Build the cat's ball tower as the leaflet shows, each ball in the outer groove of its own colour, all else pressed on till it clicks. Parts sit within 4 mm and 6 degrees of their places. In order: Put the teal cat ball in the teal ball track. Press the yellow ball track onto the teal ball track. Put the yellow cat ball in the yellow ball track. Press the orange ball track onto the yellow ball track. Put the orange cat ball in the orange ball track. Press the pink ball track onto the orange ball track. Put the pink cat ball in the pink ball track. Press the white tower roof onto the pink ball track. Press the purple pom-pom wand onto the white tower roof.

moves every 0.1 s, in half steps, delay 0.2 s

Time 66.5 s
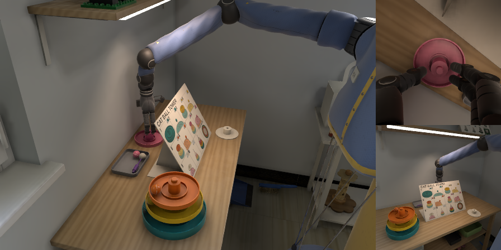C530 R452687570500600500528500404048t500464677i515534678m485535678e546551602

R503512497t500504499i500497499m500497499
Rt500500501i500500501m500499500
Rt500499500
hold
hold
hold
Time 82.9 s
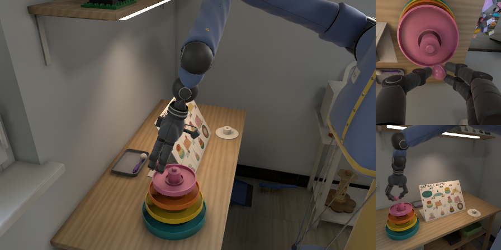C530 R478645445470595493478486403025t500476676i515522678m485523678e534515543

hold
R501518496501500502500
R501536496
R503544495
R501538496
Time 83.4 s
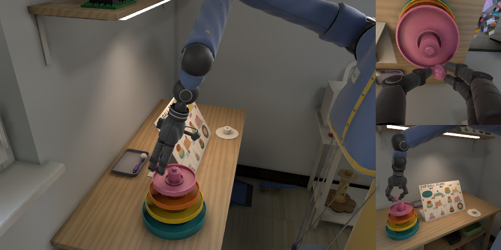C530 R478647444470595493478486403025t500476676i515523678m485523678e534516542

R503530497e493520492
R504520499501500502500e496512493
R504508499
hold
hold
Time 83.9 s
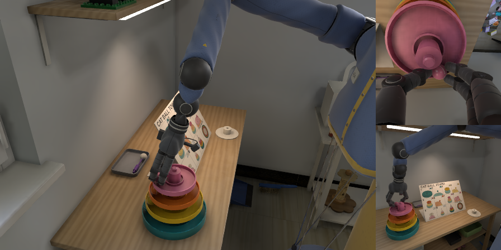C530 R478656444469595494478486403025t500476676i515523678m485523678e532522540

Rt500503500i500498500m500498500
Rt500501500i500499500m500499500
Rt500498500i500501500m500501500
Rt500497500i500503500m500503500
Rt500496500i500504500m500504500
Rt500492500i500509500m500508500
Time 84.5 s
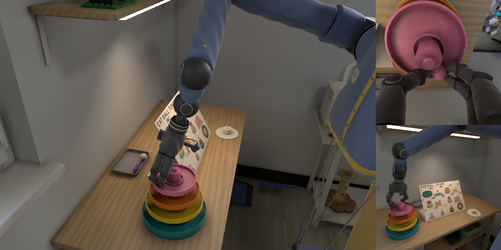C530 R478656444469595493478486403027t500474677i515524678m485524678e531522540

Rt500487500i500514500m500513500
hold
hold
Ri500505500m500503500
Rt500499500i500505500
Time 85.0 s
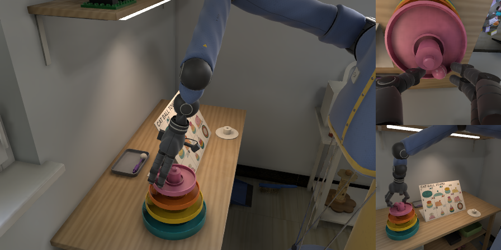C530 R478656444469595493478486403054t500461677i515536678m485537678e531522541

Ri500505500
R501488497
R501470497i500506501
R507450508i500503501
R518434530501500497500i500499500
R531440555e523458558
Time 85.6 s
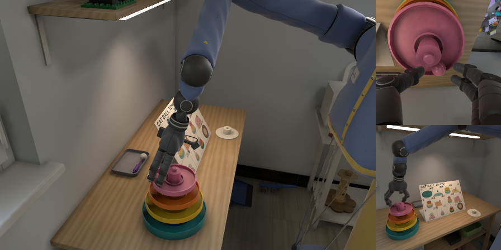C530 R478652444469595493478486403059t500459677i515542678m485539678e532521541

R544464578501500496500e525468576
R551490591500500494500e524484587
R550506595502500493500e523498589
R550516595502500493500e524506587
R553522592502500493500e526508586
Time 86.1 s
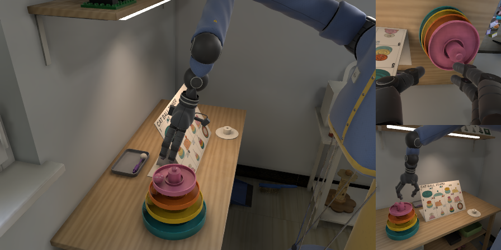C530 R488642463472596493478487403058t500459677i515540678m485539678e538511558

R553522592502500493500e527512584
R553522592504500492500e527516584
R553524592503500491500e531516582
R551526593501500491500e535514581
R551524593502500493500
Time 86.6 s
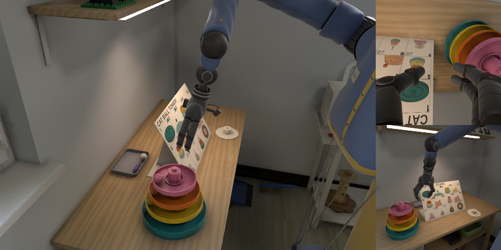C530 R501649488477597495478490403058t500459677i515540678m485539678e545513581

R551522593504500492500
R551522593503500491500e545518580
R553522592501500491500e551516578
R552520590502500493500e555538591
R551520593502500493500e559558598
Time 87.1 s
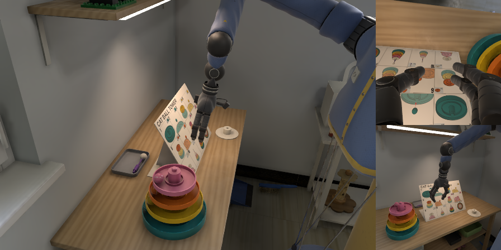C530 R514656514484599496477492403058t500459677i515540678m485539678e556516603

R551522593502500493500
R551522593504500492500
R552522590504500492500e571556584
R552520590502500493500e580560583
R552522595502502493500
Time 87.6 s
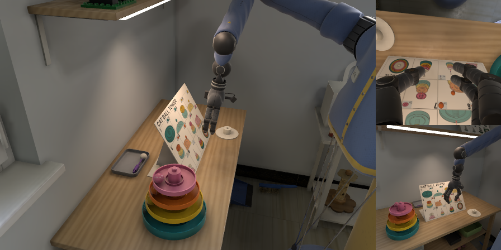C530 R527662539489599497477495403058t500459677i515540678m485539678e572526626

R551520593502500493500
R551520593504500492500e590554570
R551520591
R551522591503500495500
R549524587503500495500
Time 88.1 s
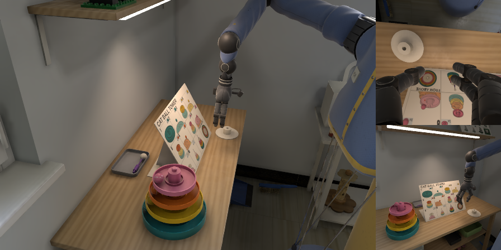C530 R540668564495600498477497403058t500459677i515540678m485539678e594538647

R544526576503500495500
R538528565e566522527
R528528548503500497500
R518530530
R509526514
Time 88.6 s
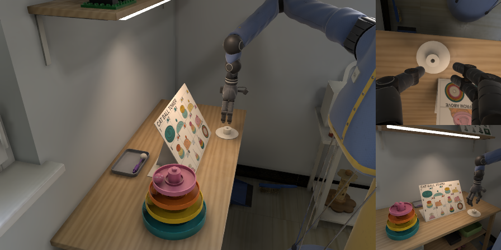C530 R551676586498600499477499403058t500459677i515540678m485539678e616547659

R504512505
hold
hold
hold
R501520496500502500500t500505500i500495500m500495500e501522504
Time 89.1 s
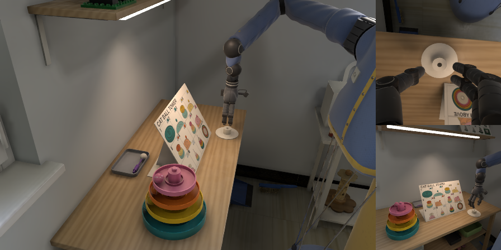C530 R553680589499600500477500403058t500459677i515540678m485539678e619550660

R501544496e499544504
R503556497t500505500i500495500m500495500
R503552497500500500500t500501500i500499500m500499500
R501540497500500500500t500504499i500497499m500497499
R501530497t500502500i500497500m500498500e498528501
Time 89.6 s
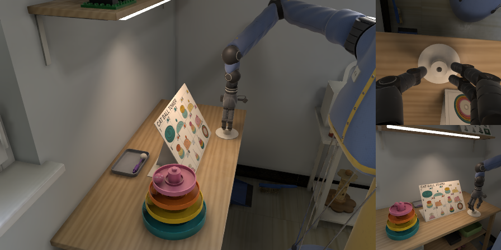C530 R553690589500600500476500403048t500464677i515535678m485534678e617556660

R501516497t500503500i500498500m500498500
Rt500505499i500496499m500496499
Rt500499500i500499500m500501500
Rt500498500m500501500
Rt500503501i500498501m500497501
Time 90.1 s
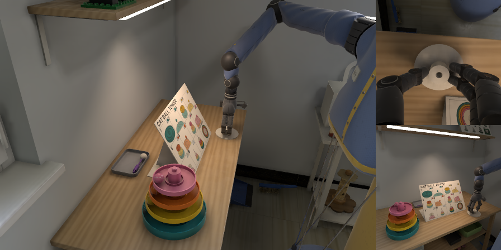C530 R553696589500600500476500403040t500469676i515532677m485531678e616560660

Rt500504500i500496500
Rt500505500i500496500m500495500
Rt500499500i500495500m500496500
Rt500506498i500496499m500495498
Rt500518494i500488497m500486496
Rt500530488i500481493m500479492
Rt500529488i500480493m500478492
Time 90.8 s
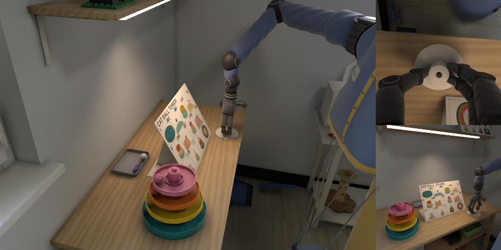C530 R553696589500600500476500403035t500470677i515527678m485528678e616560660

Rt500527489i500479493m500477492
Rt500525490i500481494m500478493
R501494497m500479493
R501478497t500524491i500482494m500480493
R501460496t500523491
R496438487m500481494
R489422472t500523492i500483495
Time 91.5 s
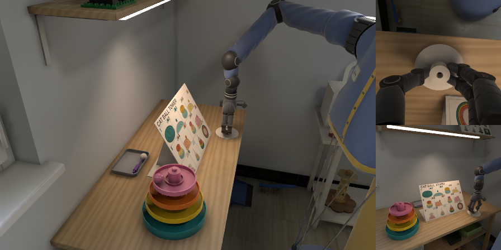C530 R553694589500600500476500403031t500473676i515527678m485527678e617560660

R477420449e463464485
R468430428t500522492e434460471
R459442412e416468462
R457452407e409472454
R458462404e407476448
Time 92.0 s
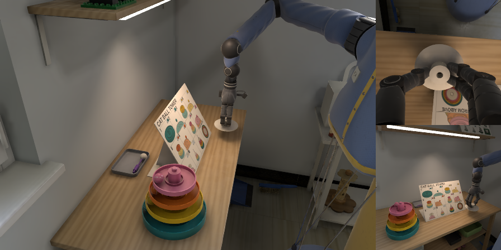C530 R549677579499600500476500403032t500473676i515527678m485527678e610552657

R458464404t500521493i500484495m500482495e411478447
R458466402t500520493e411480441
R458468402e414478435
R458468402i500485495m500483495e420474434
R458466402t500519493e423450424
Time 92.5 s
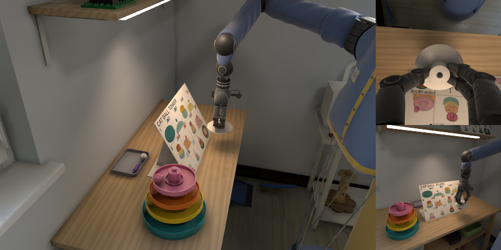C530 R537667554500600500476500403032t500473676i515527678m485527678e585545642

R458464402e425450419
R458464402e433464423
R458466404e437482424
R458468404i500486496m500484495e442484424
R458468404e446484423
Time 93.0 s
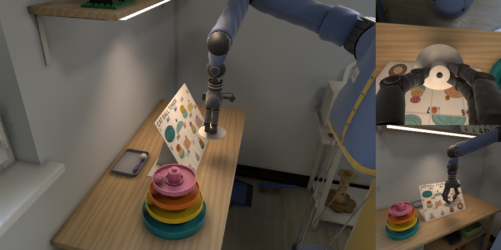C530 R526659528500600500476500403032t500473676i515527678m485527678e563533620

R458468402t500518494e447488421
R458466402e453466412
R458466402e460446404
R458466402e463458407
R458466404e465480412
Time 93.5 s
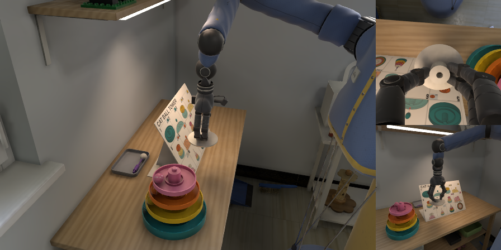C530 R515651503501600500476500403032t500473676i515527678m485527678e548527597

R458466404e466488416
R458466404e470490413
R458466402
R458468402
R458470404
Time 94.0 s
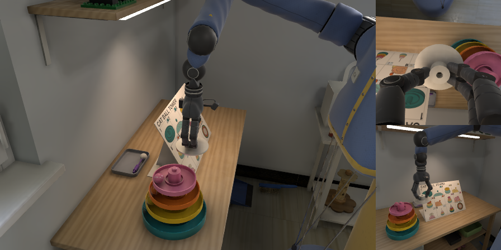C530 R503642478501600500476500403032t500473676i515527678m485527678e539519572

R462476409e482494411
R466484421
R471490431
R480506450
R489518468
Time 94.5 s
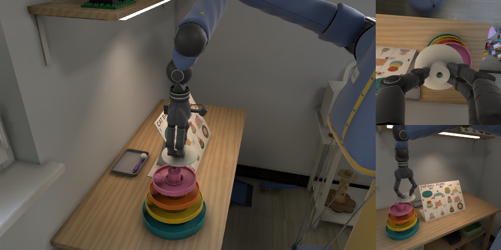C530 R493636454501600500476500403032t500473676i515527678m485527678e534517548

R495514485
R500502494
hold
R504496499501500502500
R501498497
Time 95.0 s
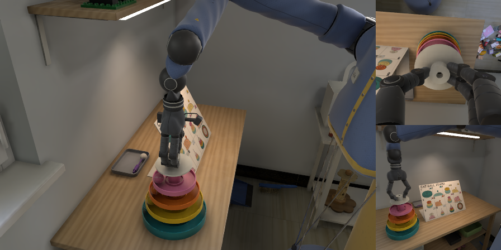C530 R489639446501600500476500403032t500473676i515527678m485527678e532520541

R501506497499500503500
R500514500
R503520501499500503500
R504522499
R504522499
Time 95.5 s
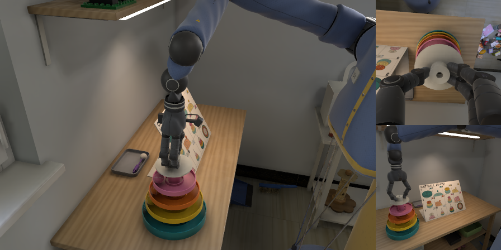C530 R489640447499600499476499403032t500473676i515527678m485527678e532521542

R503520497
R501522497e496512493
R501522497
R501528497
R501534497t500520493i500486496m500484495
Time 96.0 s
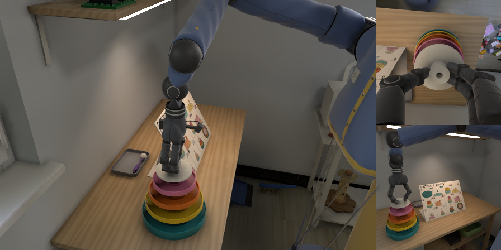C530 R490645447499600499476499403032t500473676i515527677m485527678e531524542

R499532498t500523492i500485496m500483495
Rt500525490i500483495m500481494
Rt500528489i500480494m500478493
Rt500529488
R502526499t500531487i500478493m500476492
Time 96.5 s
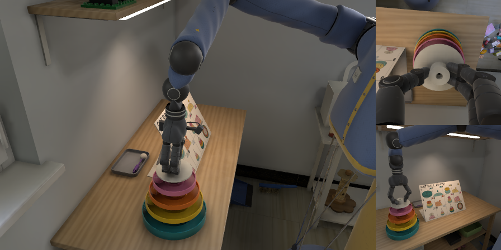C530 R490646447498600499476499403031t500472675i515526677m485526677e531525541

R502518499t500532487
R502508499
R502498499
R501492497
R501490497
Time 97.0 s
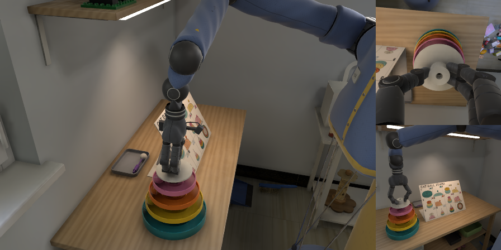C530 R490646447499600499476499403031t500472675i515526677m485526677e531525541

hold
Rt500530488i500478493m500477492
hold
R501494497t500522492i500484495m500483495
Rt500508498i500495499m500494499
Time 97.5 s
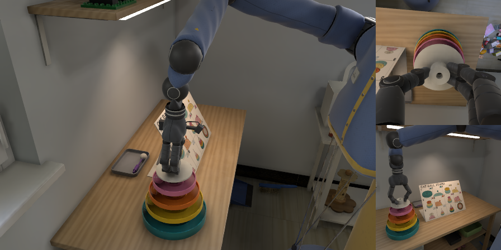C530 R490646447499600499476499403031t500473676i515526677m485526677e531524542

R499496498t500499500i500501500m500501500
R499498498t500498500i500502500m500502500
Rt500497499i500503499m500503499
R501498497t500497499i500504499m500504499
R501494497t500496500i500505500m500505500
R499478496
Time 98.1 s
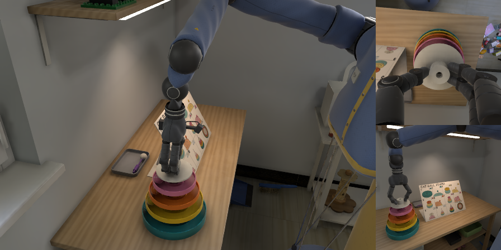C530 R489646447499600499476499403038t500469676i515530677m485529677e531524542

R493458498
R480442511502492499500t500499501e511464496
R465442528502482499500e513458502
R448470548502472499500t500499500
R441506563502466499500
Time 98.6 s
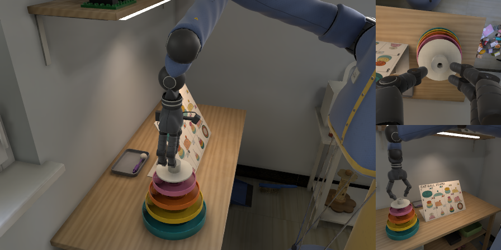C530 R486637448499600499480499402046t500465677i515534677m485533678e533519542

R438532567503464501500
R439540560503464501500
R445542551503464501500e494516494
R450542546503464501500
R452542545503464501500
